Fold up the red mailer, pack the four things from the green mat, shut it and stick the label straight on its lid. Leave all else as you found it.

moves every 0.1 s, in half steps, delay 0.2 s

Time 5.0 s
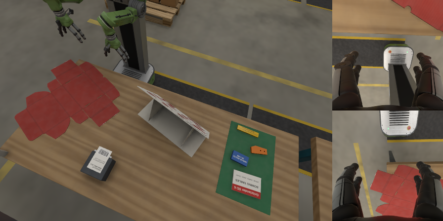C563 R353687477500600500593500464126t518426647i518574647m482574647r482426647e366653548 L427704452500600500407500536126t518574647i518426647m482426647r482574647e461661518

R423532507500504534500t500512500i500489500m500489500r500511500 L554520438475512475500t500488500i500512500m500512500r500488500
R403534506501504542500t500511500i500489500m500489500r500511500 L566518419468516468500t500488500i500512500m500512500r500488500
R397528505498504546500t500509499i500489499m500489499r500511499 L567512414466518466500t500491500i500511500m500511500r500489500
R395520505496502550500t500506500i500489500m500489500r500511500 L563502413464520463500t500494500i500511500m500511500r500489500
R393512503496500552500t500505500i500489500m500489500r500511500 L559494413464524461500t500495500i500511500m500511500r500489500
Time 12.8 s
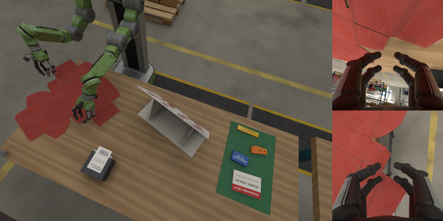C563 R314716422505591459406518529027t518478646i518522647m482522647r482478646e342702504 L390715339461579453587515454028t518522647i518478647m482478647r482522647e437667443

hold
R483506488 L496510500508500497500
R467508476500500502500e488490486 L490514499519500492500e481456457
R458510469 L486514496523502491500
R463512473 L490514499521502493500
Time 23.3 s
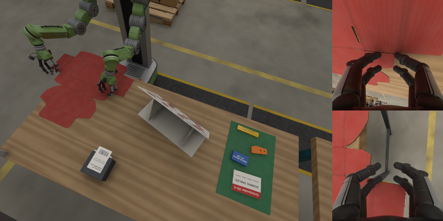C563 R310725433504591458406518530027t518478646i518522647m482522647r482478646e345700520 L414722391469591472589517457027t518522647i518478647m482478647r482522647e451702474

B496500500
Lt501502501 B494500501
B493500500
B491500500
B491500500
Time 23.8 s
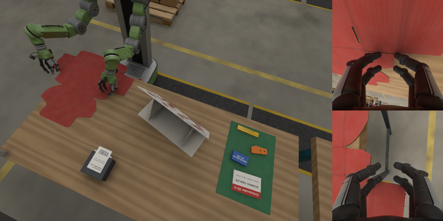C563 R311725435504591458406518530027t518478646i518522647m482522647r482478646e345700521 L415722393469591472589517457027t518522647i518478647m482478647r482522647e452702476

B490500500
B490500500
Lt501502500 B489500500
B489500500
B490500500
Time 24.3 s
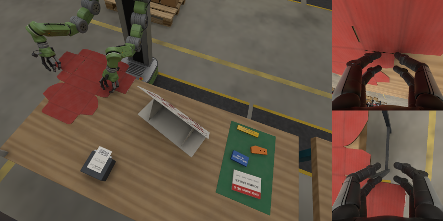C563 R313725440504591458406518530027t518478646i518522647m482522647r482478646e347700526 L417722398469591472589517457028t518522647i518478647m482478647r482522647e453702480

B491500500
B492500500
B492501500
Lt500502501 B494501500
B495500500
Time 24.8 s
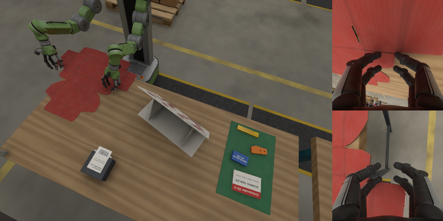C563 R315725444504591458406518530027t518478646i518522647m482522647r482478646e349700530 L418722402469591472589517457028t519522646i518478647m482478647r482522647e455702485

hold
B498500500
B498500500
Lt500501500 B496500500
B495500500
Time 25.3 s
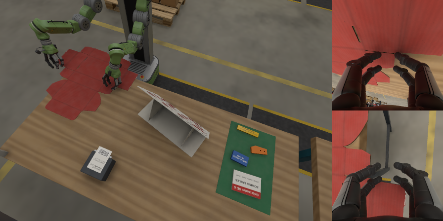C563 R315725446504591458406518530027t518478646i518522647m482522647r482478646e350700532 L419722404469591472589517457028t519522647i518478647m482478647r482522647e456702487

hold
hold
hold
Lt500501501
hold
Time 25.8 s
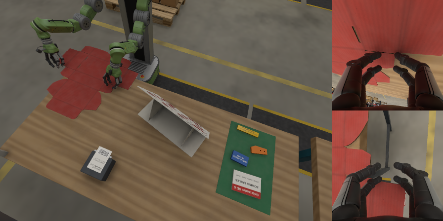C563 R316725448504591458406518530027t518478646i518522647m482522647r482478646e350700534 L420722406469591472589517457028t518522646i518478647m482478647r482522647e457702489

hold
hold
hold
R497462492 L504468486
R492424483500500496500 L507438475502500502500t500502501
R488414482496504481500 L515438480503498504500t500501500
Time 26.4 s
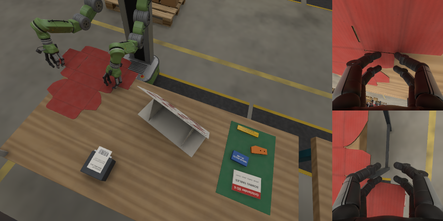C563 R316725448504591458406518530027t518478646i518522647m482522647r482478646e350700534 L420722405469591472589517457027t518522647i518478647m482478647r482522647e457702489

R485436488494508465500 L526464501509496509500t500499499
R487452494491512455500 L549476530518490518500
R486464498490512450500 L571480549529484526500
R488470499490512450500 L585484561535480530500
R488472499490514448500 L591484564536478535500
